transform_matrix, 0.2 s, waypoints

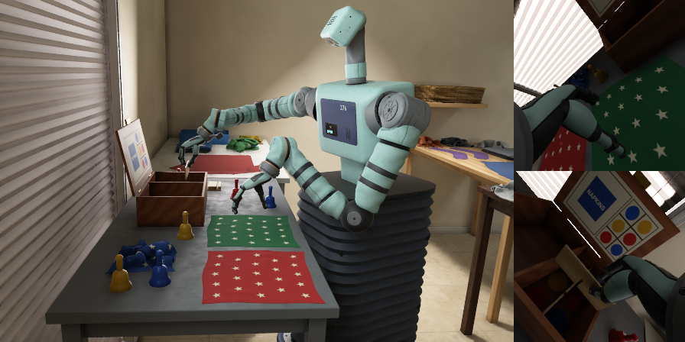R 494 -381 136, 10 3 -99, 98 -17 9, 0, tips 14 36 103, 17 48 105, 4 46 103. L 405 -2 80, 0 0 -100, -100 0 0, 81, tips 13 10 103, 18 -89 104, 3 -89 105. Base. Camera 874 1062 478, -40 -88 -24, -91 41 3
right matrix: 0.170 0.980 0.101 0.494 0.984 -0.174 0.032 -0.381 0.049 0.094 -0.994 0.136; gripper: 0.000; thumb: 0.014 0.036 0.103; index: 0.017 0.048 0.105; middle: 0.004 0.046 0.103
left matrix: 0.000 -1.000 -0.003 0.405 -1.000 0.000 0.005 -0.002 -0.005 0.003 -1.000 0.080; gripper: 0.081; thumb: 0.013 0.010 0.103; index: 0.018 -0.089 0.104; middle: 0.003 -0.089 0.105
base: 0.000 0.000 0.000

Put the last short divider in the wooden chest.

right matrix: 0.166 0.981 0.103 0.494 0.985 -0.170 0.034 -0.381 0.050 0.096 -0.994 0.124; thumb: 0.015 0.049 0.097; index: 0.017 0.041 0.102; middle: 0.004 0.040 0.100
